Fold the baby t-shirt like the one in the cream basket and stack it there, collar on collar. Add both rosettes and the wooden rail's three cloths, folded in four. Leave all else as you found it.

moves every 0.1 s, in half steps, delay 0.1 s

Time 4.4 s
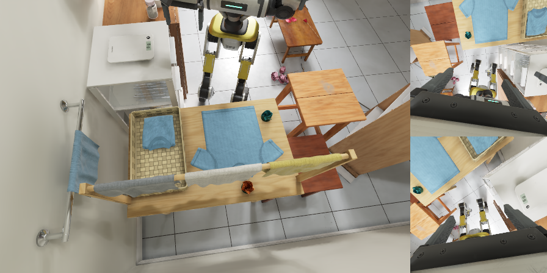C567 R485632414500600500403500523110e446592473 L559601397500600500403500523110e599581446

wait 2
B501500500
B502500500
B503500500
B505500501
B506500501
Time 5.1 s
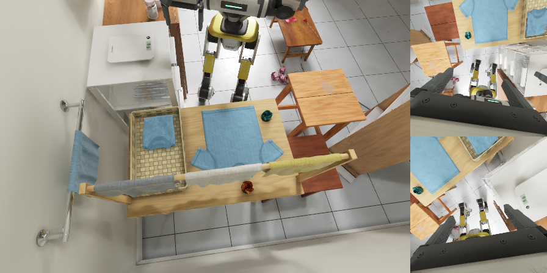C567 R485632413500600500403500523110e446592472 L559601397500600500403500523110e599581446

B506500501
B507500500
B508500500
B509500501
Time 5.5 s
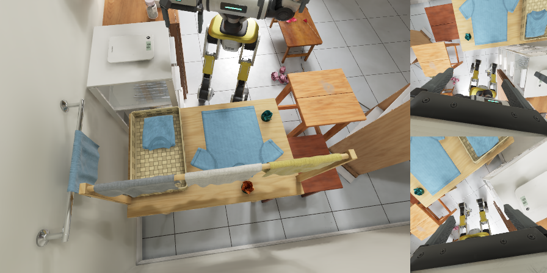C567 R484631411500600500403500523110e446592469 L559601394500600500403500523110e598581443

B509500501
B509500501
B510500501
B511500501
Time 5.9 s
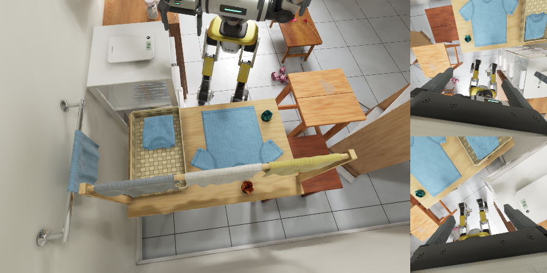C567 R484632407500600500403500523110e445592465 L558601390500600500403500523110e597581440

B511500501
B511500501
B510500501
B510500501
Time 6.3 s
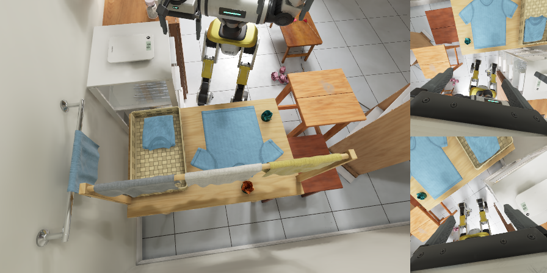C567 R483632402500600500403500522110e444592461 L557601386500600500403500522110e597581435

B510500501
B510500501
B510500501
B509500501
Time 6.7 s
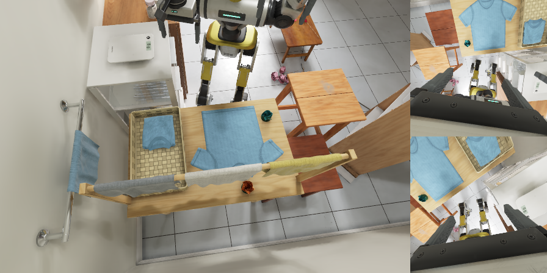C567 R482632397500600500402500522110e443592456 L556601382500600500402500522110e596581431

B508500501
B507500501
B507500500
B506500500
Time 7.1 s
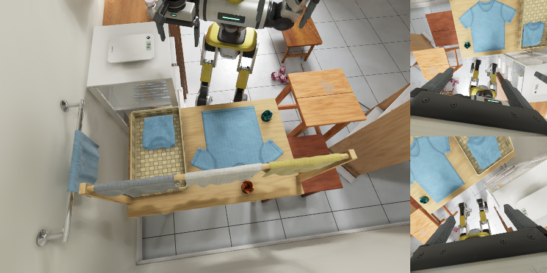C567 R481632394500600500402500522110e442592452 L556601378500600500402500522110e595581428

B505500501
B504500501
hold
B502500500
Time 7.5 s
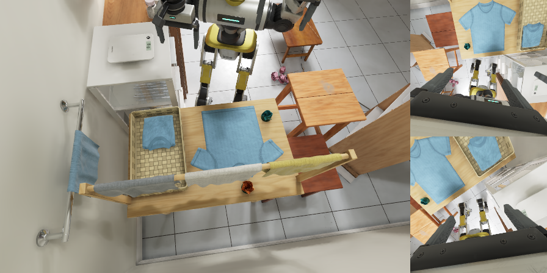C567 R481632391500600500402500522110e442592450 L556601376500600500402500522110e595581426

hold
hold
hold
hold
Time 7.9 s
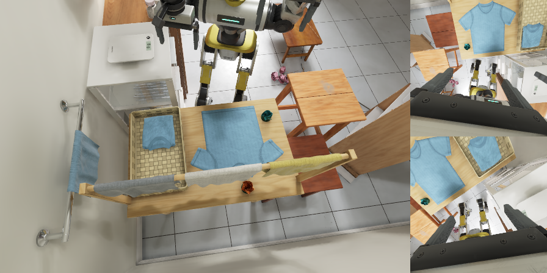C567 R481632391500600500402500522110e442592449 L555601375500600500402500522110e595581425

hold
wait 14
B500500504
B500500515
B500500530
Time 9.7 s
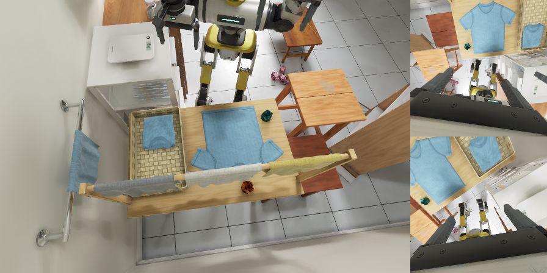C567 R482632390500600500402500521110e442592449 L556601376500600500402500521110e595581425

R502500498 L502500500 B500500545
B500500557
L502500500 B500500565
R502500500 L502500500 B500500570
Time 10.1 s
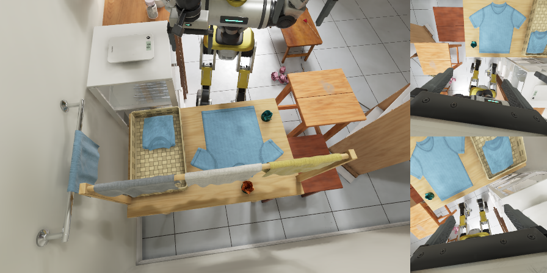C567 R495632383500600500400500507110e446592437 L570601380500600500400500507110e600581433

L502500500 B500500572
B500500571
B500500565
B500500556
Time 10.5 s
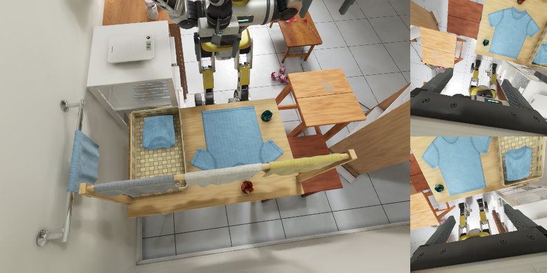C567 R515632376500600500401500485110e456592419 L590601389500600500401500485110e608581447

B500500545
R498500500 L498500500 B500500531
B500500516
R496500499 L496500497 B505500504
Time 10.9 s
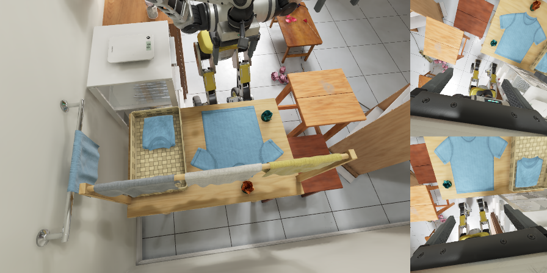C567 R527632374500600500404500473110e465592408 L600601396500600500404500473110e611581458

B518500499
B534500499
B543500500
B542500500
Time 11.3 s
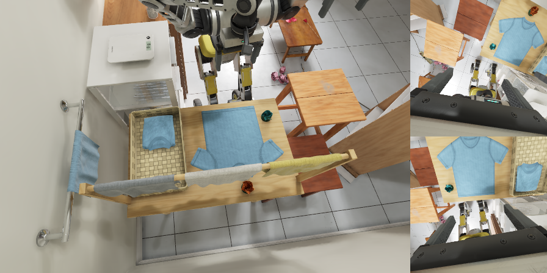C567 R529631365500600500404500473110e467592401 L602601387500600500404500473110e613581451

B532500500
B515500500
B502500494
B497500481
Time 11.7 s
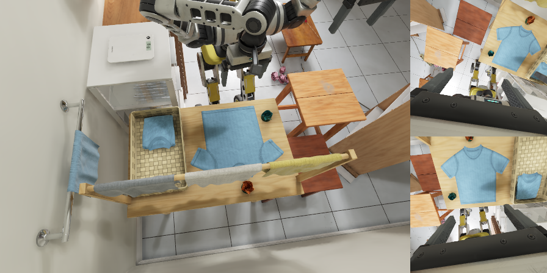C567 R533632353500600501404500474110e470592387 L606601375500600500404500473110e617581437

B498500466
R498502498 B500500452
R498500500 L498500498 B500500442
B500500434
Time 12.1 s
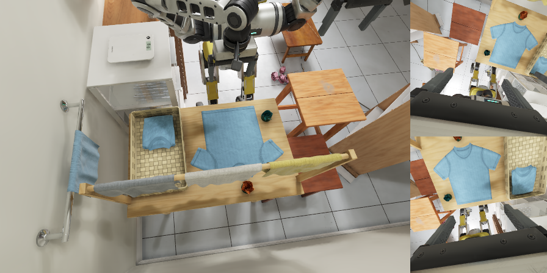C567 R521632356500600500401500485110e464592395 L596601369500600500401500484110e615581431

B500500429
R498500500 B501500426
B501500428
B500500432
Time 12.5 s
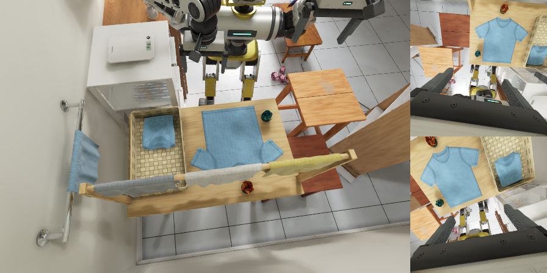C567 R500632363500600500400500506110e453592413 L576601360500600500400500506110e608581417

B500500440
R502500500 B500500450
B500500463
B500500477
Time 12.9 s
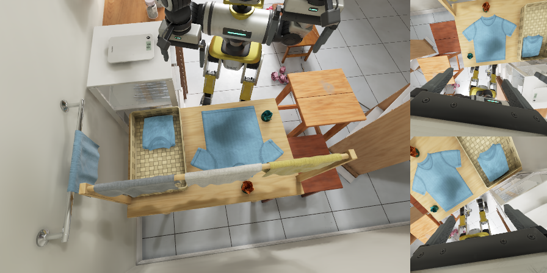C567 R485632372500600500403500523110e447592430 L559601355500600500403500523110e600581405

R502500500 L502500500
R502500498 L504500501
hold
L500500500
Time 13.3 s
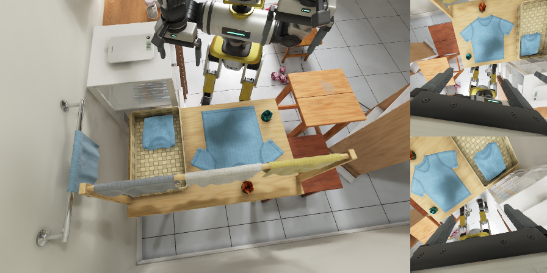C567 R483632373500600500403500525110e446592433 L557601355500600500403500525110e598581403

hold
hold
hold
R512512500500498500496 L501518492498498500496
R528524501500494500489 L501538484496494499489e529508487
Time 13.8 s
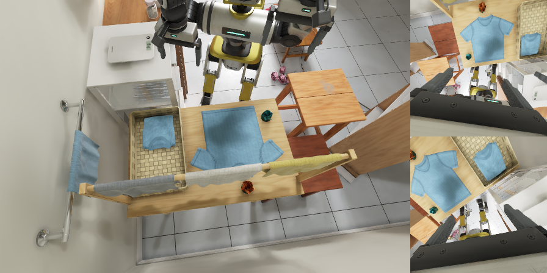C567 R483632373500600500403500525110e446592433 L557601355500600500403500525110e598581403

R544538502500492500500 L503560472496492501500e546518469
R555548501500490500493 L504576464494490501493e552526460
R560554502500490500500 L502582464492490501500e553532454
R560556502500490500493 L500582464492490501493e547538449
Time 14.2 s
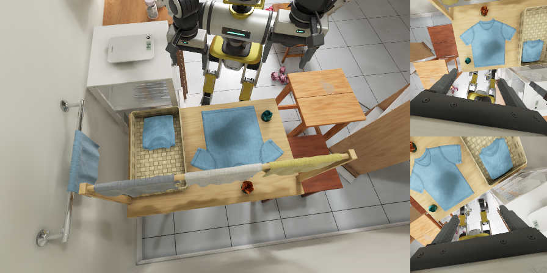C567 R492639374500600500402500520092e448592430 L558613350500600496402501520092e606584398

R560554502500488500500 L503582462492488501500e542544448
R560554502500488498493 L503584462492488501493e537546450
R560554504500488498500 L502582464492488501500e530540458
R560554504500488500492 L502582464492490501492e523540461
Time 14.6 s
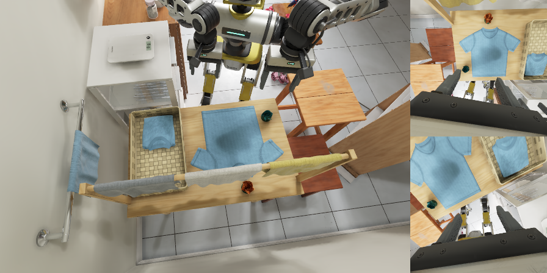C567 R505651374500600500401500512078e453592424 L558631342500600490401502512078e615593387

R560554502500490500500 L502582464492490501500
R561554500500490500493 L503584462493488503493
R560554502500488498500 L502582464493488503500
R560554502500488498493e546508467 L502582464492490501493
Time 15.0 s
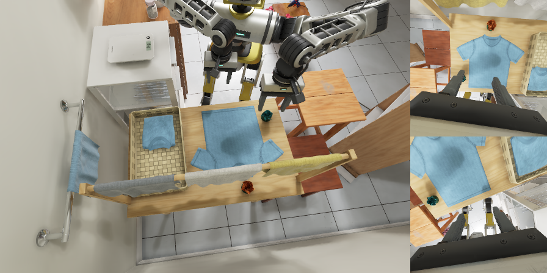C567 R518663375499600500400499504063e462593416 L558649334501599485400501503063e619601380

R560552502498490500500 L502582464492490501500
R560552502498490500493 L502582464492490501493e501538470
R560554502500488500500 L503582462492488501500
R557552502500488500496 L502580464492488501496
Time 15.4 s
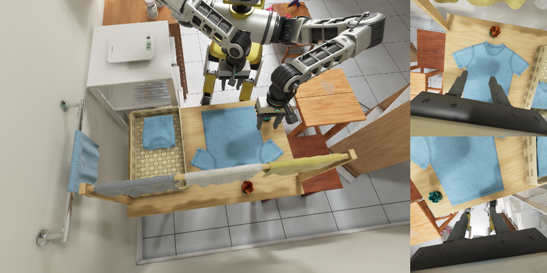C567 R531675376500600500400500495049e473595409 L559667326502598479400501495049e620607374

R546542502500492498500 L503566470494492501500
R534530502500494498500 L501546480496494501500
R518516501 L500522490
L499506496
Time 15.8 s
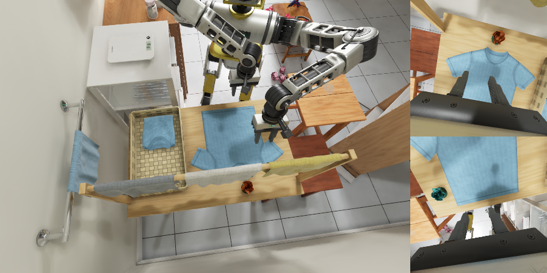C567 R541684376500600500401500488045e482599403 L559681319503597475401500488045e618613370

hold
L500500500
R500502500 L500502500e503506496
R504510501 L501510496e506520491
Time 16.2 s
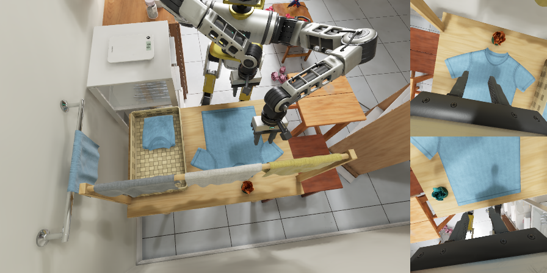C567 R542685376500600500401500488045e482600403 L559682319503597475401500488045e618613369

R508522501 L502524488e505532485
R513536504e524508492 L504540478504500501500
R517544505 L504550474506500499500
R519548505 L503556472504500501500
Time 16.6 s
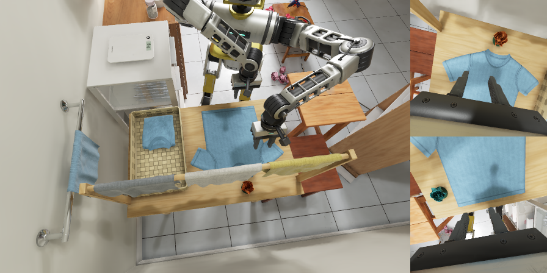C567 R544690377500600500401500488045e485601402 L560688316503597477401500488045e619619366

R519550505 L503556470504500501500
R519550505 L503556472506500501500
R517550505 L503556474
R516552503e516536476 L502556478504500501500
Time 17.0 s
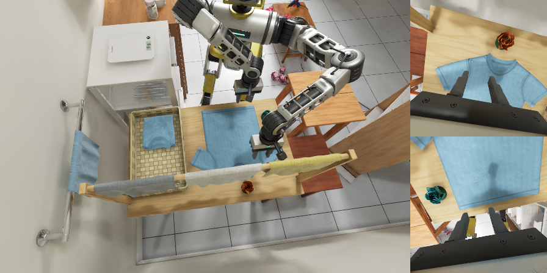C567 R548701378500600500401500488045e491605398 L561700310503598481401500488045e616626362

R514554502e509546471 L503556480504500501500
R510558502e504554468 L503558482
R508558501e500558467 L502556486
R506548501e497554473 L500546490500500500500
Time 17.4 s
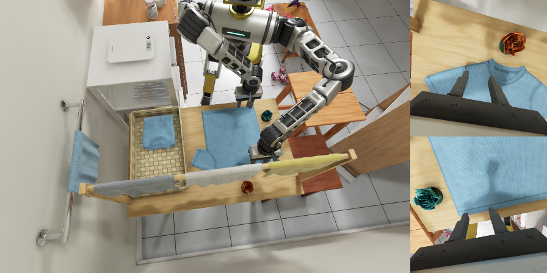C567 R551713378500600500401500488045e494615392 L561713306502598483401500488045e612633359

R504534501e495542481 L499534494e499530494
R502518500e496524489 L500516498e505524497
Re499508496 Le504508501
L500500500
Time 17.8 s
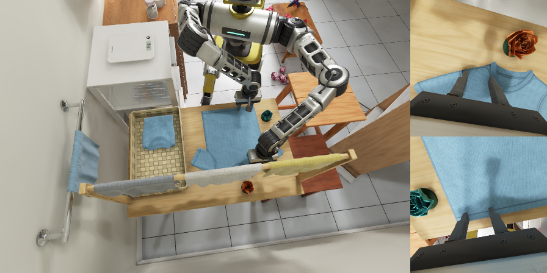C567 R552720378500600500401500488045e493624388 L561719304502598483401500487045e611639357

hold
hold
R500504500e498508498 L500502500
R500508500e495514495 L500506500
R500508500e493518493 L500510500
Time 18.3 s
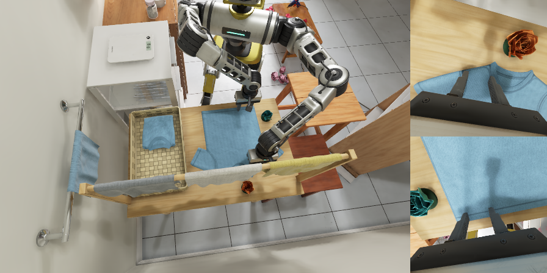C567 R552720378500600500401500488045e493624388 L561719304502598483401500488045e612639357

R502508500e495516493 L500510500
Re497510495
R500502500
hold
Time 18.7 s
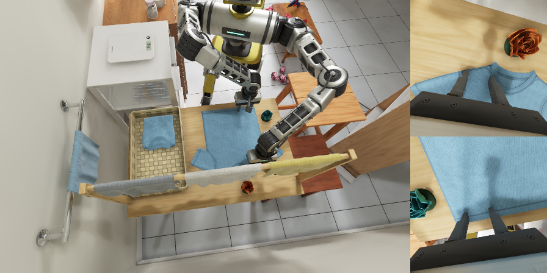C567 R552721378500600500401500488045e492627386 L561721304502598483401500488045e611640357

hold
R500504500 L500504500
R500506500e495516495
L500504500
hold
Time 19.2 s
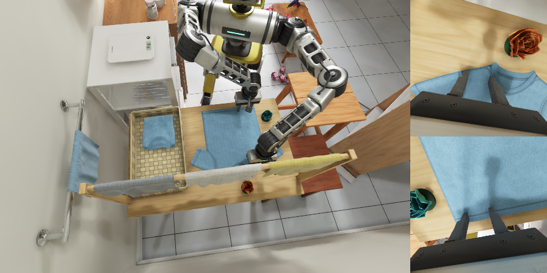C567 R552721378500600500401500488045e491628386 L561721304502598482401500488045e611640357

hold
R498504500500500500494 L498504500500500500494
R494504499500500500490 L494506499500500500490
R492506499 L494506499
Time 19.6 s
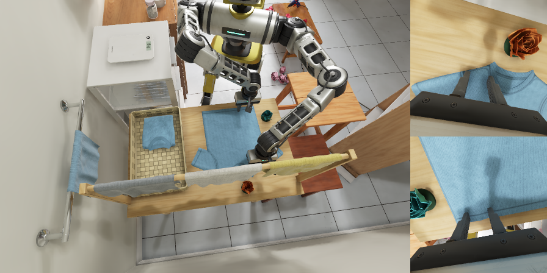C567 R552721378500600500401500488035e491629386 L561721304502598482401500488035e611640357

R492506499500500500493 L494506499502500500493
R490506498 L492506499
R490506498500500502494 L492504501500500500494
R490506498 L492504501
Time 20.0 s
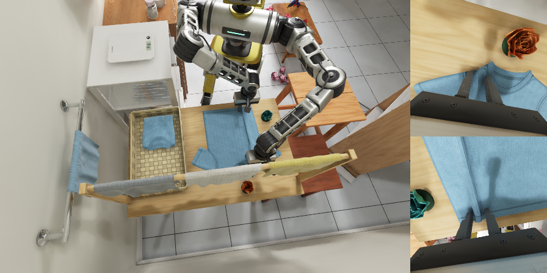C567 R550721378500600500401500488022e489629386 L559721304502598483401500487022e610641357

R490506498500500500494 L492506499500500500494
R488506500 L492506499
R490506500500500502494 L492504499500500500494
R492506501 L492504499
